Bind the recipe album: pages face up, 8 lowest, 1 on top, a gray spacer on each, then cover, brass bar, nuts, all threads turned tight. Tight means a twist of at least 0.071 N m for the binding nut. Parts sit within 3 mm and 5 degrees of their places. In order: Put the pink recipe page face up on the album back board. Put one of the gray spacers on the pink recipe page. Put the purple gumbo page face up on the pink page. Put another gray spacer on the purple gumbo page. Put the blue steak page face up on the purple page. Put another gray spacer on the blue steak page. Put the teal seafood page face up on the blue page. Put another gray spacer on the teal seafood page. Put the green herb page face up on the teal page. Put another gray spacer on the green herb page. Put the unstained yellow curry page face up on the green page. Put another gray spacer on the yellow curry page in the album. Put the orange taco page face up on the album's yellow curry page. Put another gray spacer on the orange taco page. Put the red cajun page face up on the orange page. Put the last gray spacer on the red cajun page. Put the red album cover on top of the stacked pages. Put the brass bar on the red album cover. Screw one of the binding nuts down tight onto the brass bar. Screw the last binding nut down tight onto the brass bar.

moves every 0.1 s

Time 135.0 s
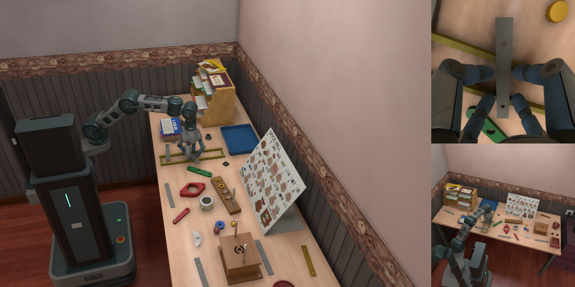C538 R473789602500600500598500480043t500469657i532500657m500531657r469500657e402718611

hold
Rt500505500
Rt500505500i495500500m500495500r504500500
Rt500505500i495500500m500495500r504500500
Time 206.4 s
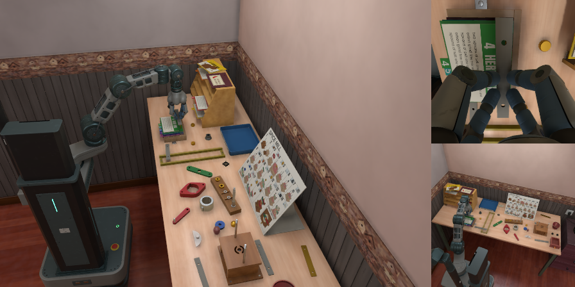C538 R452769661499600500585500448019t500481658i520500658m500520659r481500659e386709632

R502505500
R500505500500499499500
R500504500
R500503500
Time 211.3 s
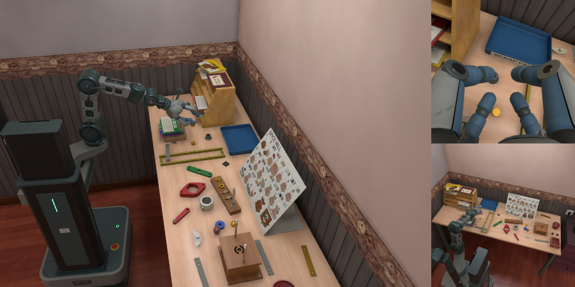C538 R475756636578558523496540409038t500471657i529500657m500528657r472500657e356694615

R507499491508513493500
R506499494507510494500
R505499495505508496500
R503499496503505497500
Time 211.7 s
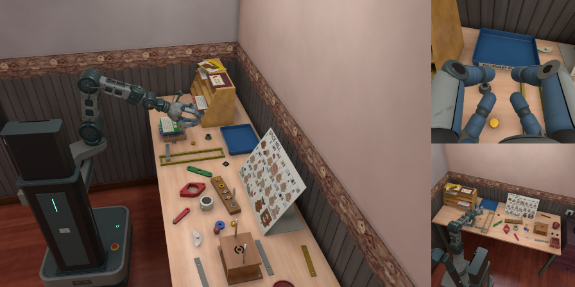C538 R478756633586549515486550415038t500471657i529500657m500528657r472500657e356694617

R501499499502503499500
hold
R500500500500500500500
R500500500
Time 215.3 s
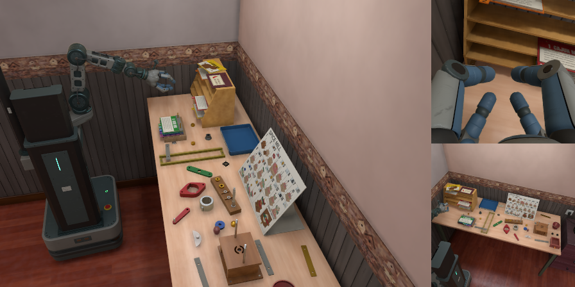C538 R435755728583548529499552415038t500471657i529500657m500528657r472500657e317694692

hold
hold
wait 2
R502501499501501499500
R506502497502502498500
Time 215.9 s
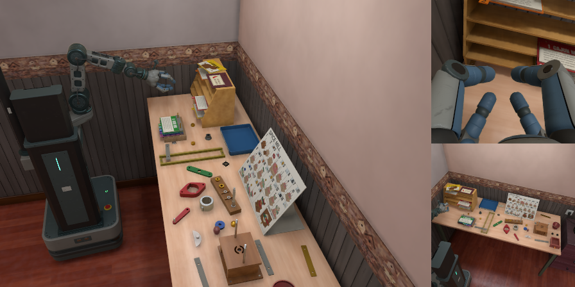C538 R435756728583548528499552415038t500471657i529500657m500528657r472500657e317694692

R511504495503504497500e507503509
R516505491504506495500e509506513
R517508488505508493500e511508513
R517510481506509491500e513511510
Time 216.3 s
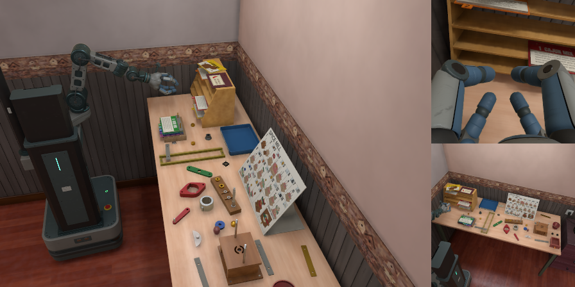C538 R441758724588540524496557418038t500471657i529500657m500528657r472500657e321697696

R515512476507510490500e512513508
R511513473507510490500e511516506
R507514471506509491500e509516502
R504513471505508492500e508516499
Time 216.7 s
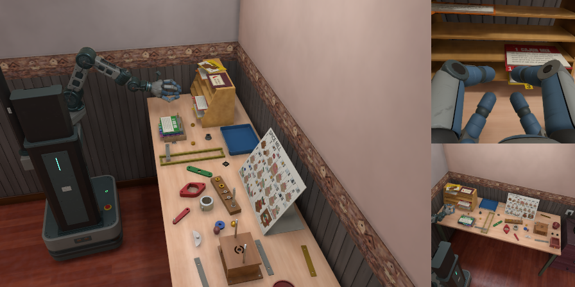C538 R447763713595526515494566425038t500471657i529500657m500528657r472500657e326703698

R502512473504507493500e505516498
R499509479503506494500
R498506487
R500503494501502499500
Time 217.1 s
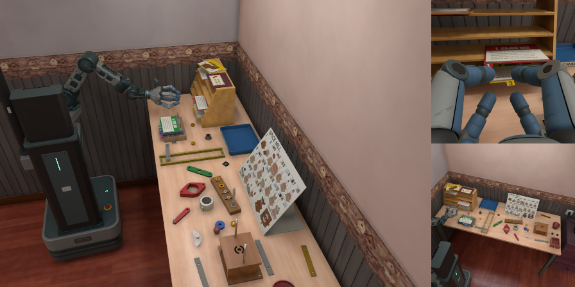C538 R447767704598517508493570428038t500471657i529500657m500528657r472500657e328707697

hold
hold
hold
R500505500
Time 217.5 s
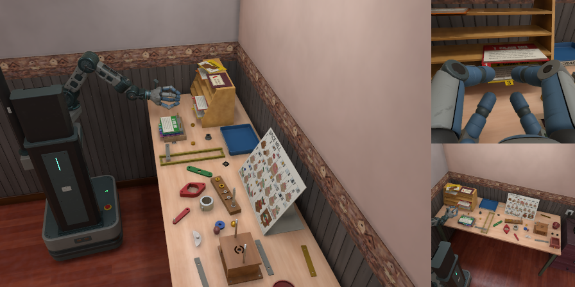C538 R447767703598517507493570429038t500471657i529500657m500528657r472500657e328708697

R500512500
R500518500
R500521499
R500522499
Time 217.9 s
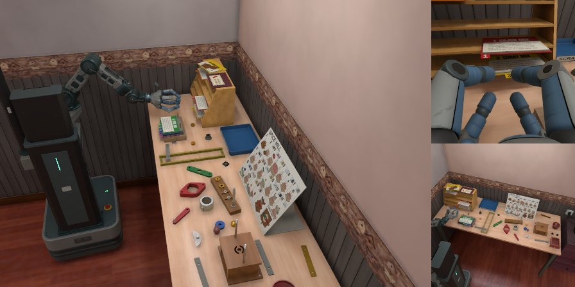C538 R447773703598517507493570429038t500471657i529500657m500528657r472500657e332710697

R500522500499500500500
R500518501
R500513500
R500507499
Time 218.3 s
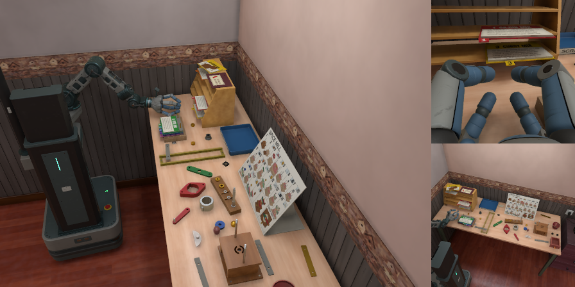C538 R447781703598517507493569428038t500471657i529500657m500528657r472500657e336714697

hold
R499500501
hold
hold
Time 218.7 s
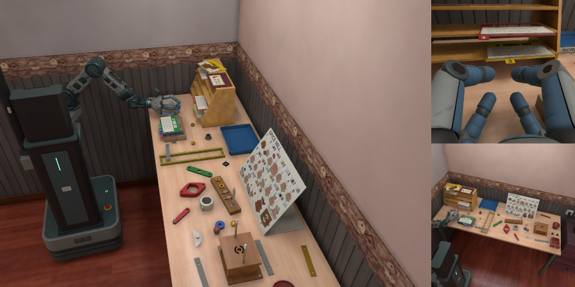C538 R447782703598517507493569428038t500471657i529500657m500528657r472500657e336715697

R509501501501500497500
R518501503501500494500
R529503504501499492500
R535503504501499490500
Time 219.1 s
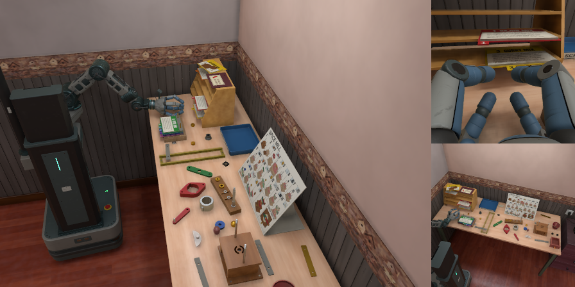C538 R454782704599510507498570429038t500471657i529500657m500528657r472500657e342720697

R536503504501500491500
R531502505501500493500
R524500504500499496500
R519500502
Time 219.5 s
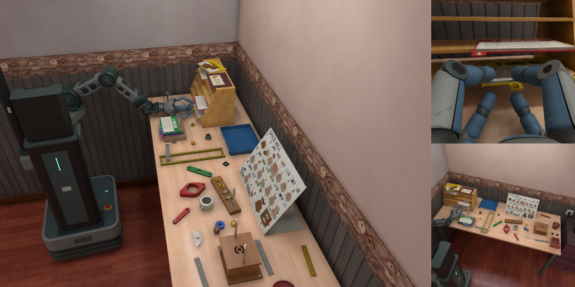C538 R467783706600500508506571430038t500471657i529500657m500528657r472500657e353730698

R513500502
R508500502
R504500500
hold
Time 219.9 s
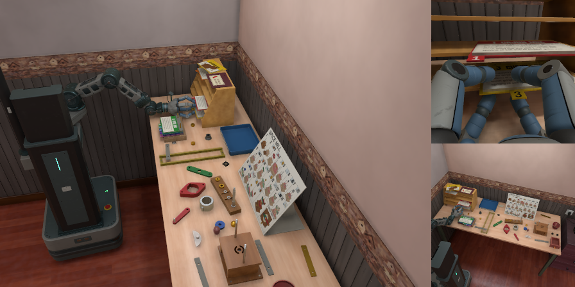C538 R471783706600500508506571430038t500471657i529500657m500528657r472500657e355732698

hold
R500499500t500505500i495500500m500495500r505500500
hold
Rt500505500i495500500m500495500
R500500500t500505500i495500500m500495500r505500500
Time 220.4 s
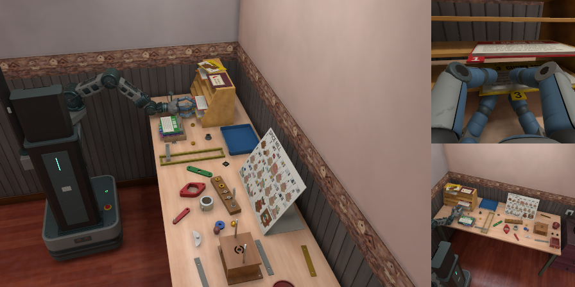C538 R471783706600500508506571429029t500476657i524500657m500524657r476500657e355732698

Rt500505500i495500500m500495500r505500500
Rt500505500i495500500m500495500r505500500
Rt500505500i495500500m500495500r505500500
R500500499t500505500i495500500m500495500r505500500
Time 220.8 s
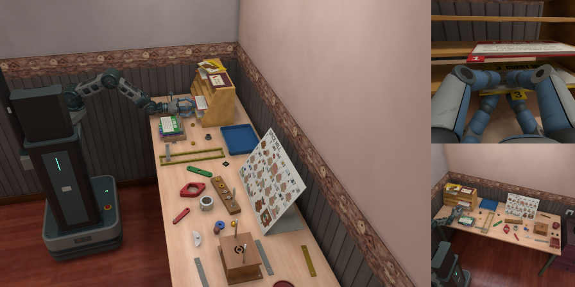C538 R471783706600500508506571429018t500482658i519500657m500519658r480500658e355732698

Rt500505500i495500500m500495500r506500500
Rt500505500i495500500m500495500r506500500
Rt500500499i495500500m500500499r506500500
Ri500500499m500500499r507500499
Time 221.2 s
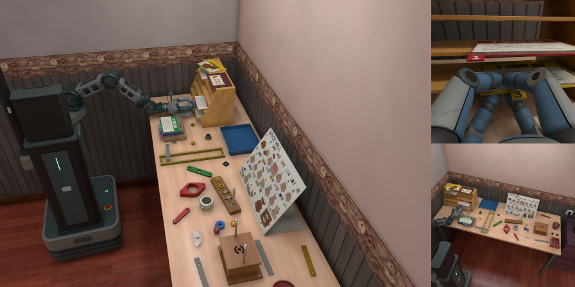C538 R471783706600500509506571430012t500485658i515500658m500516659r484500659e355732698

Rt500502499i498500499m500497499r504500499
Rt500514494i482500490m500480490r519500489
Rt500524487i467500478m500465478r533500476
R502498499500501499500t500530479i458500466m500457465r544500463
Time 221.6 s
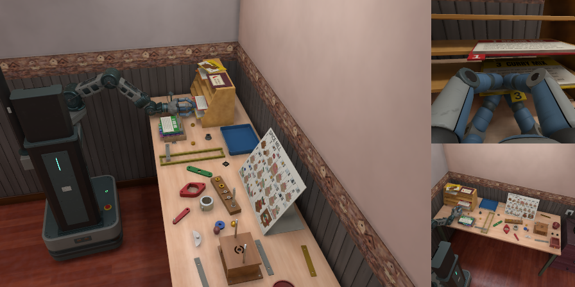C538 R471783706600501509506571430008t500487657i513500657m500514658r485500659e355732698

R501498499t500529480i460500467m500458466
R499497498
R496495497i461500468
R489494496
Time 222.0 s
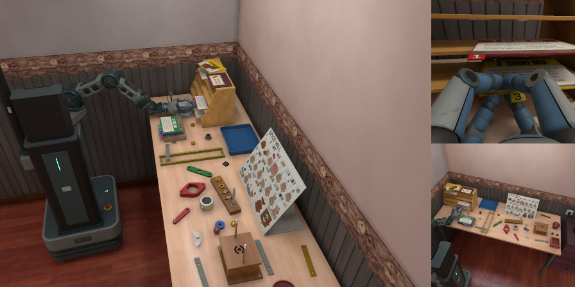C538 R471783706600501508505571429007t500487657i512500657m500514657r485500659e354731698

R481492494
R472490493
R469497498r540500466
R467498502
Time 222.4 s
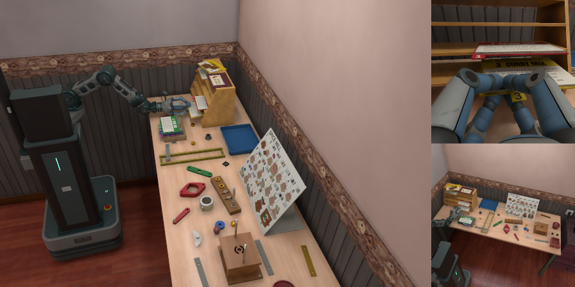C538 R461781704600500508506571430006t500488657i512500657m500513657r488500657e349726697

R465497506
R465497512
R467496517
R470491519
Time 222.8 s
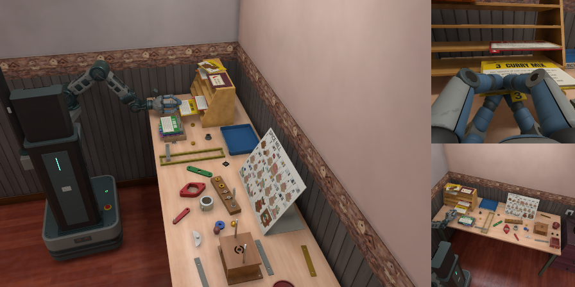C538 R447779709600500508506571430006t500488657i512500657m500513657r488500657e339721701

R474486517500500500500
R478480510500500501500
R482477500500501502500
R488477486500502503500
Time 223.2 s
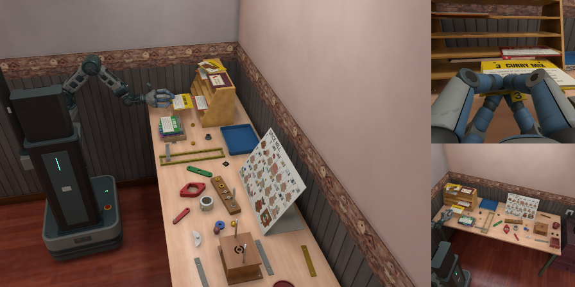C538 R437771713600501508505571430006t500488657i512500657m500513657r488500657e328714704

R491480475501503504500
R493487463501503505500
R493493457500503507500
R491496452500502507500
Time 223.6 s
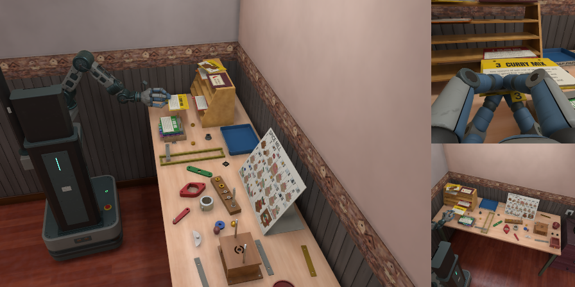C538 R433766699600508503496571430006t500488657i512500657m500513657r488500657e321706697

R488495450500501507500
R483491451500500505500
R479488455500498504500
R477487460499497502500
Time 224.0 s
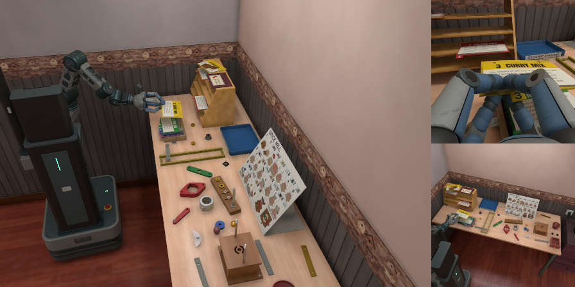C538 R426762679599516503491571430006t500488657i512500657m500513657r488500657e313701686

R477489465498496501500
R479497473498496500500
R482506480498497500500
R488514487498498500500t500527482r540500465e507507484
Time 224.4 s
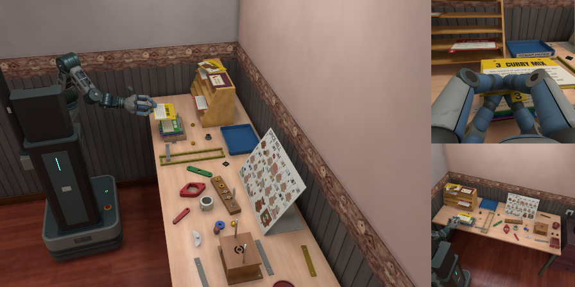C538 R417761668598517507494569428006t500488657i512500657m500513657r488500657e308701679

R493518493499498499500e514508483
R498519496e516509484
R499515498e515507487
R501510500500500500500
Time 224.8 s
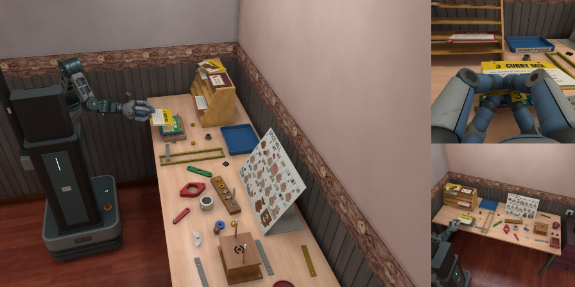C538 R415767665598516509495568427006t500488657i512500657m500513657r488500657e314705672

R501504500
hold
hold
hold
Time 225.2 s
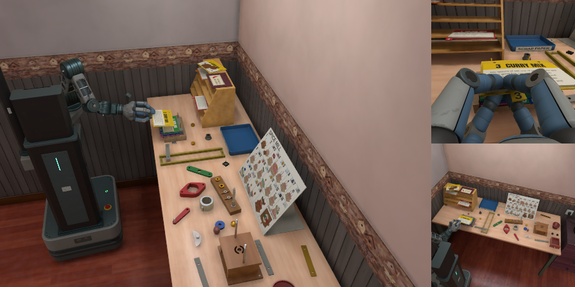C538 R415768665598516509495568427006t500488657i512500657m500513657r488500657e315705672

R505501502
R510502505499500499500
R517503507498500498500
R520503509498500498500
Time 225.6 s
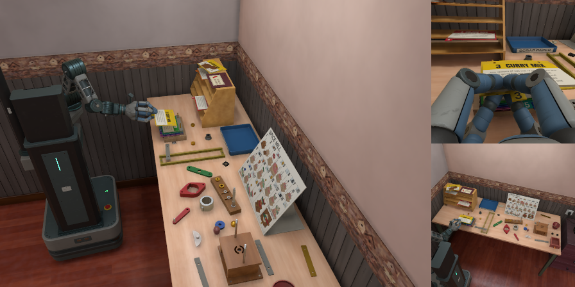C538 R419769667598515509496567426006t500488657i512500657m500513657r488500657e318706672

R519504508
R515505506499501499500
R509506504
R504506502
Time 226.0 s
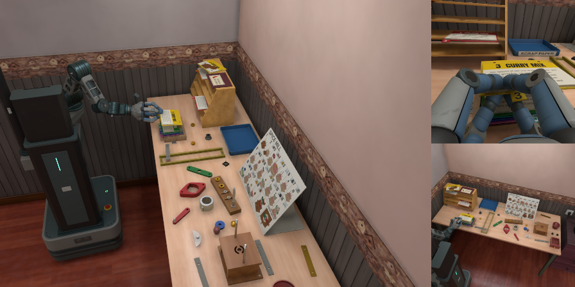C538 R426771670599514508497566425006t500488657i512500657m500513657r488500657e324708673

R501506500
R500506500
R500505500
R500504500m501459466
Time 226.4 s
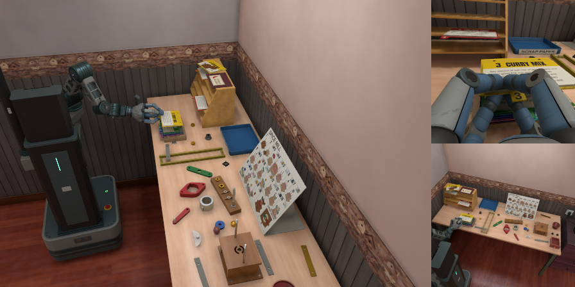C538 R426774670599514508497566425006t500488657i512500657m500513657r488500657e325710672

hold
hold
hold
R500500500499499500500
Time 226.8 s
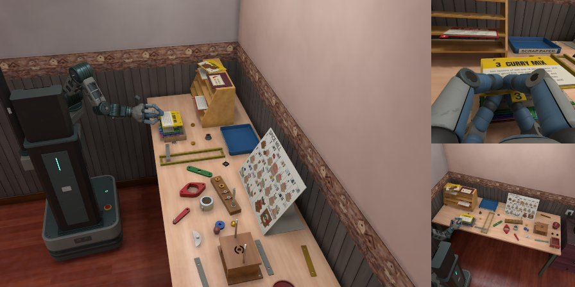C538 R426774670599514508497566425006t500488657i512500657m500513657r488500657e325710671

hold
Rm501459465
R499501501m501459465
R499502501m501459465
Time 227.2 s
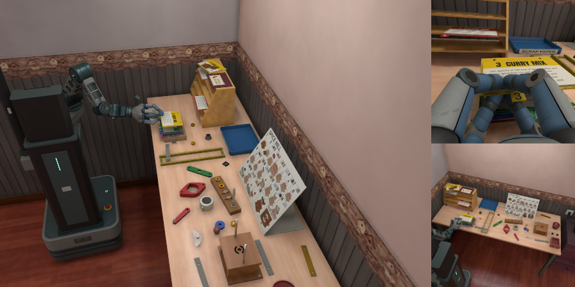C538 R426774670599514508497565424006t500488657i512500657m500513657r488500657e325711671

R499502500m501459466
Rm501459466
R499500499m501459466
Rm501459466
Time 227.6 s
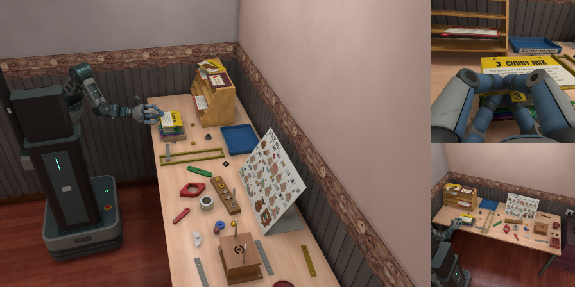C538 R426775670599514508497565424006t500488657i512500657m500513657r488500657e325711671

R500500499m501459466
R501500500m501459466
R501500500m502459466
R501500500m502459466
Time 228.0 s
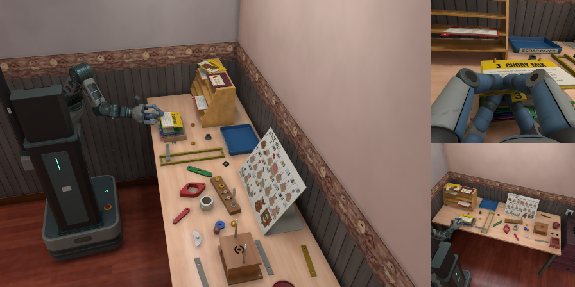C538 R426775670599514508497565424006t500488657i512500657m500513657r488500657e325711671

Rm502459466
R500500501t501527482m502459466
R499500500t501527482m502459466
Rt501527482m502459466
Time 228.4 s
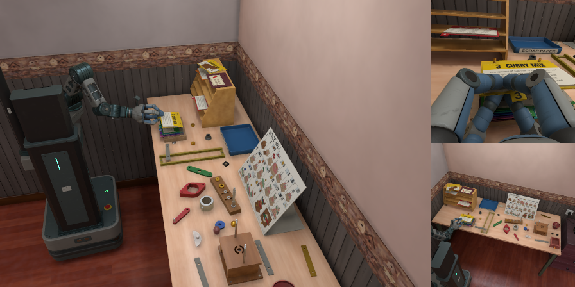C538 R426775669599514508497565424006t500488657i512500657m500513657r488500657e326711671

Rt501527482m502459466
Rt501527482i461499468m502459466
Rt501527482i461499468m502459466r540499465
Rt501527482m502459465r540499465
R501499500t500514492i478500486m501477485r523500485
R502499499501500502500t500501500i499500500m500500501r499500500
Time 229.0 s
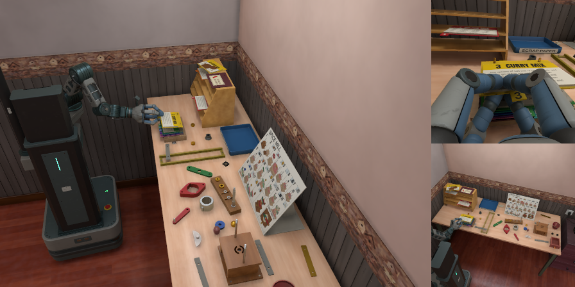C538 R426775669599514508497565424007t500487657i512500657m500513657r488500657e326711671

R503498499502500504500t500498500i502500500m500502500r498500500
R503498499502500505500t500496500i504500500m500504500r496500500
R503499500502500504500t500490499i510500499m500509499r490500499
Rt500489500i511500500m500510499r489500499
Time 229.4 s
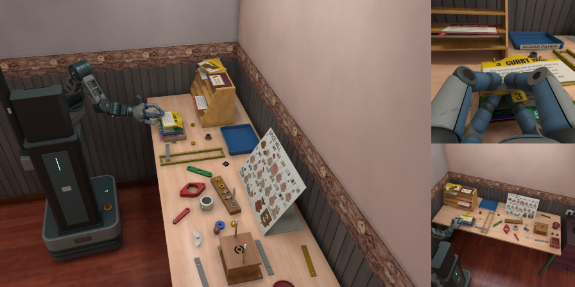C538 R427774669598519509493567426016t500483657i517500657m500518658r483500658e325708673

R499500499i510500500
R496500499t500498501i504500501m500503500r497500500
R493500498
R490501498i499500500
